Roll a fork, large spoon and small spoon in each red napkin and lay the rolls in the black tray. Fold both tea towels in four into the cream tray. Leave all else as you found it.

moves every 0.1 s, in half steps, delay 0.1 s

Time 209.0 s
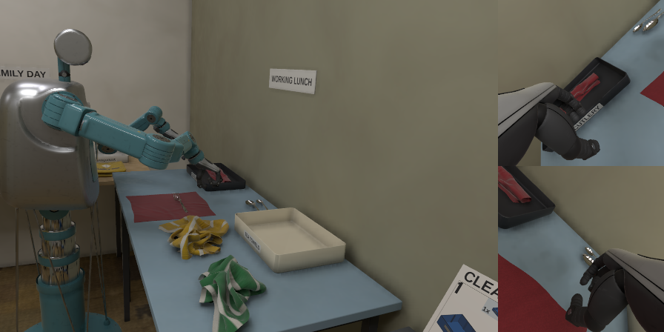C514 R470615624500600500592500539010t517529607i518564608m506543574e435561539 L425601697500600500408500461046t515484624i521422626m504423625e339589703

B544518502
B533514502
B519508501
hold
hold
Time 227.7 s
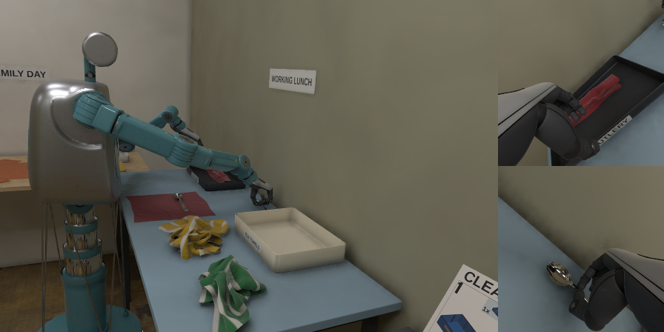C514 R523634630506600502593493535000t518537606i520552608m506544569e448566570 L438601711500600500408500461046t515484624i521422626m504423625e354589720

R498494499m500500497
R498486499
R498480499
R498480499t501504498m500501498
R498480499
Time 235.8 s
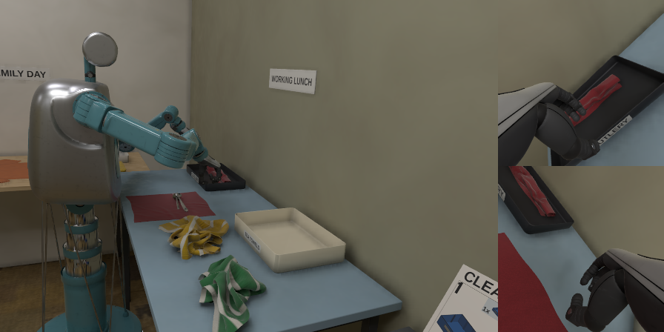C514 R470611624500600500577500564010t517530606i518565608m506544574e448558535 L438601711500600500408500461046t515484624i521422626m504423625e354589720

R532498502500494500500
R516498502
R506500502
hold
hold
hold
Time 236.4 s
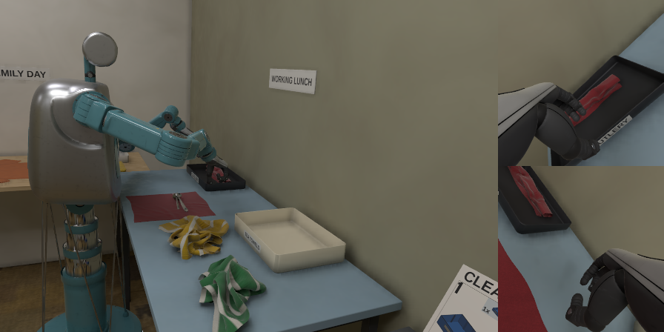C514 R476611625500600500574500567010t517530606i518565608m506544574e448557535 L438601711500600500408500461046t515484624i521422626m504423625e354589720

hold
hold
R498502499
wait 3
B496498500
B487492500
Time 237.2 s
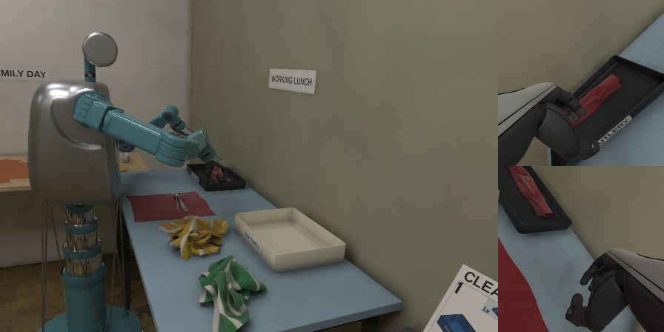C514 R475612624500600500574500567010t517530606i518565608m506544574e448557535 L437601711500600500408500461046t515484624i521422626m504423625e354589719

B474484499
B463477499
B456472499
B454471499
B457474499
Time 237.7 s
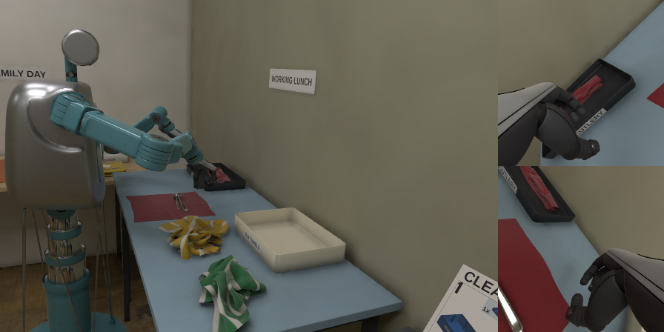C514 R463611607500600500574500567010t517530606i518565608m506544574e438557520 L426601694500600500408500461046t515484624i521422626m504423625e344589705

B465479499
B477486499
B490494499
hold
hold
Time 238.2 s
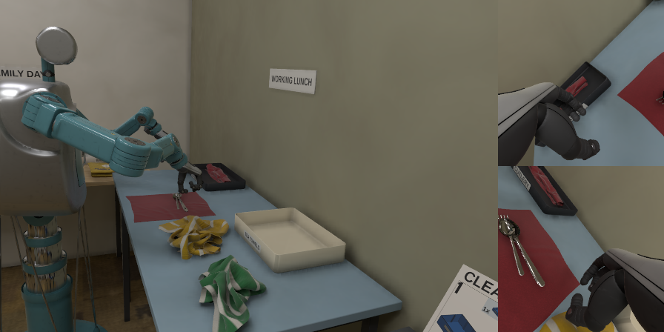C514 R454611593500600500574500567010t517530606i518565608m506544574e426557504 L416601680500600500408500462046t515484624i521422626m504423625e333589689

hold
hold
hold
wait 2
Rt500498503i499503505m500500503
Rt501488513i499515515m499502518
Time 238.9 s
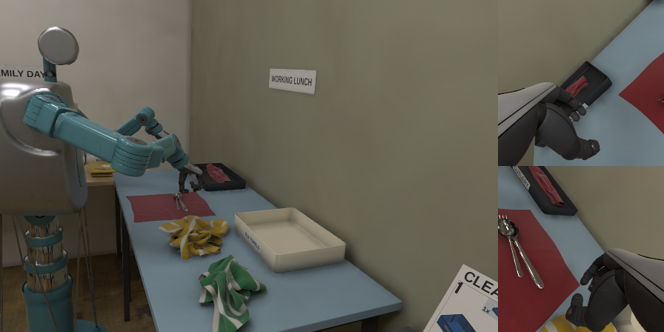C514 R454611594500600500574500567010t517529606i517565608m506544574e426557505 L417601681500600500408500462046t515484624i521422626m504423625e334589690

Rt502472518i501530517m498521540
Rt501467514i503534510m496553546
Rt498472504i505522502m499554531
Rt496485499i504511498m500541511
Rt497492498i502504499m501520500
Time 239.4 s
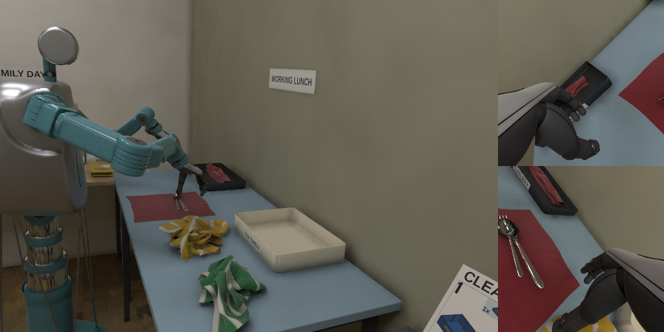C514 R454611594500600500574500567089t518494624i520602625m503593626e426557504 L417601680500600500408500462046t515484624i521422626m504423625e334589690

hold
hold
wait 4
R502500501500498500500t500510501i500495501m500494500 L503500499500502500500t500495500i500505500m500505500
R503500503500496500500t500516501i500489501m500488500 L508502497500506500500
R507500505500494500500t500516501i500488501m500487500 L514502493500510500500i500505500m500505500
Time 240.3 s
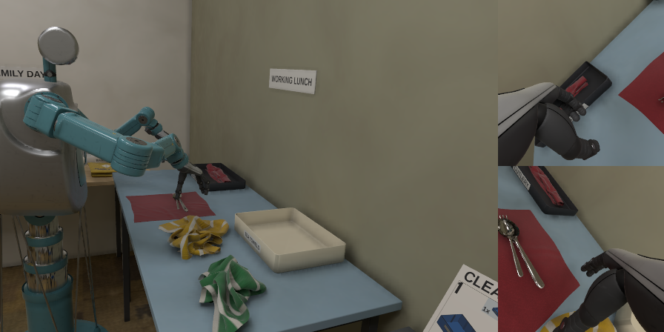C514 R454611594500600500574500567094t515493624i521602625m504603625e426557505 L417601680500600500407500463042t515482624i521425626m504425625e334589690

R508502507500494500500t500513500i500488500m500487500 L516504492500512500500t500496500i500505500m500505500
R511502509500492500500t500513500i500489500m500487500 L522508489500516500500t500496500
R511502509500488500500t500514500i500489500m500488500 L525510486500520500500t500498500m500501500
R513504510500488500500t500513500i500489500m500488500 L526512485500520500500t500494499i500505499m500502500
R513506510500488500500t500511500i500489500m500488500 L526512485500520500500t500499500i500501500m501500500
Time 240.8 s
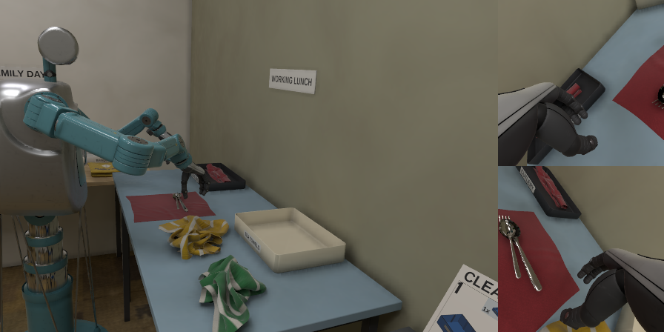C514 R457612596500600500568500573052t515516624i521583626m504582625e427557506 L422603678500600500403500476031t515477624i521431626m504430625e337588689

R513508510500488500500i500488500m500489500 L526514485500520500500i500499500
R513508512500488500500t500501500i500494500m500495500 L524516484500520500500m500499500
R511508511500488500500t500498500m500499500 L524518484500520500500i500499500
R511508511500488500500t500503499i500497499m500499500 L525520482498520499500
R513510510500488500500t500501500i500498500m500498500 L525520482499520497500
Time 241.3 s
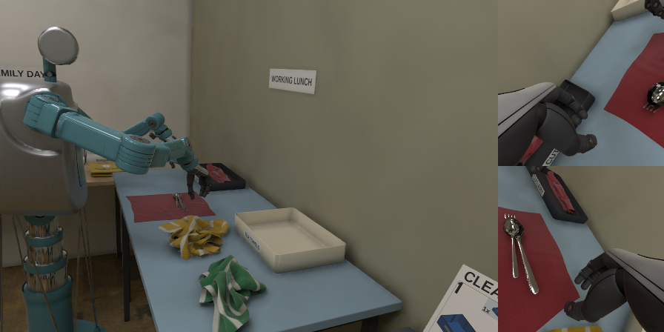C514 R460614599500600500561500580034t515522624i521572626m504571625e428557509 L428607674499600501400499492030t515475624i521431625m504430625e340588688

R513510510501488498500i500498500m500499500 L524522484501520498500
R513512510501490498500t500505499i500496499m500498499 L522522483500520500500
R511512509500490500500t500501500i500499500m500499500 L523524481500520500500
R511514509500488500500t500504499i500497499m500499500 L523524481500520500500
R511514511500488500500t500498501i500502501m500500501 L523524481500520500500
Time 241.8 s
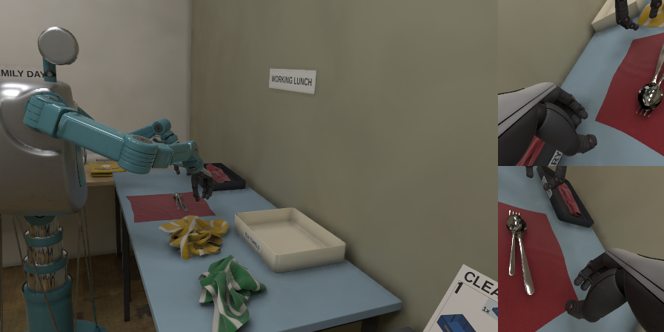C514 R463617601500600500552500585027t516526624i521567625m504569625e428557512 L435612669500600500401500511030t515475624i521431625m504430625e344587685

R513516512500488500500 L524524479500520500500
R513518510500488500500 L524526479500520500500
R513524510500488500500 L524530478500520500500
R511528509500490500500 L524534478500520500500
R506528507500492500500 L518532483498516499500
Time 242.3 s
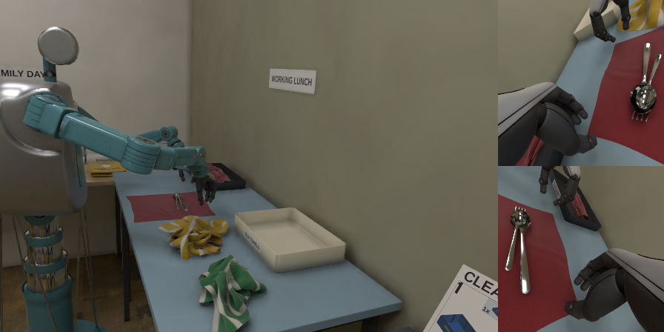C514 R466621604500600500542500591030t515524625i521569626m504569625e429559517 L441619664499600500404499529030t515475624i521431625m504430625e349587682

R501524503 L511530489499512497500
R500518500500498500500 L504526495501508498500
R500512500 L501520498
R500508500 L500510500
hold
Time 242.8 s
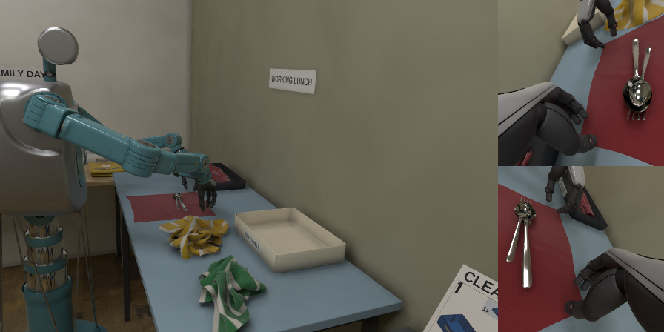C514 R467627605500600500538500592030t515524625i521569626m504569625e428562519 L444627661500600500408500538030t515475624i521431625m504430625e352587679

hold
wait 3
R502498501
hold
hold
hold
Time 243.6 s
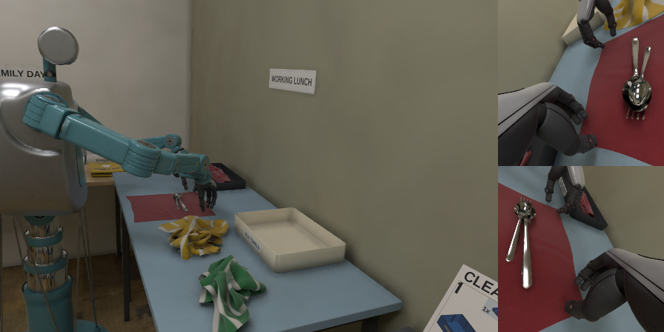C514 R467627605500600500538500592030t515524625i521569626m504569625e428562520 L444627661500600500408500538030t515475624i521431625m504430625e351587679

R500506500 L500506500
R500510500e501498503 L500510500
R500512500 L500514500
R502510501 L500512500
R500508500 L500508500
hold
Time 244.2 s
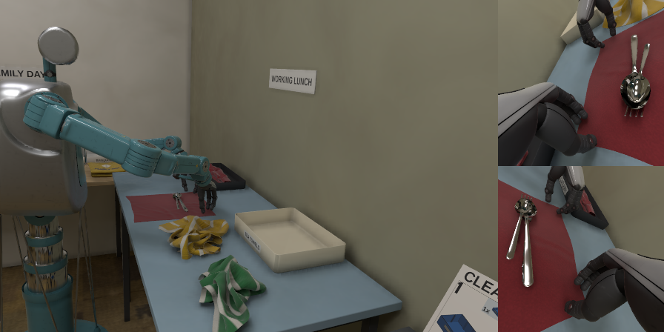C514 R467629605500600500538500592030t515524625i521569626m504569625e428562520 L444630661500600500408500538030t515475624i521431625m504430625e351588679

hold
hold
R500502500 L500502500
R500504500 L500504500
R500506500 L500506500
R500506500
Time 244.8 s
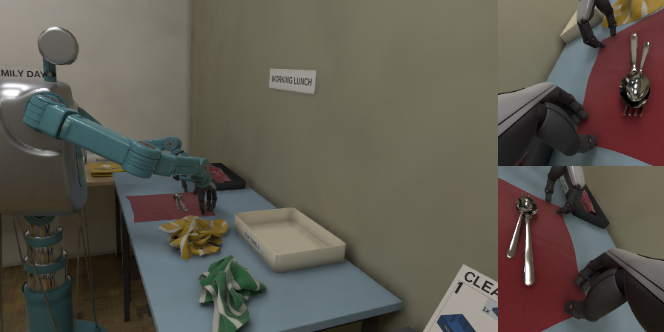C514 R467630605500600500538500592030t515524625i521569626m504569625e428563520 L444630661500600500408500538030t515475624i521431625m504430625e351588678

R500506500 L500504500
R500508500 L500506500
hold
hold
R500508500t500506500i500494500m500495500 L500506500t500495500i500505500m500505500
R499508502 L501506498
